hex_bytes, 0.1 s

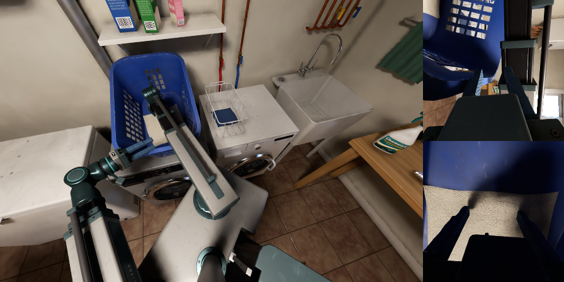R -331 667 677, -13 91 39, 91 -5 41, 80. L -249 490 314, 72 17 68, 11 -99 12, 36. Camera 771, 0 83 56, 100 0 0

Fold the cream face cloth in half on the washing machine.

81A80283680B78A80B000800800800800800800811
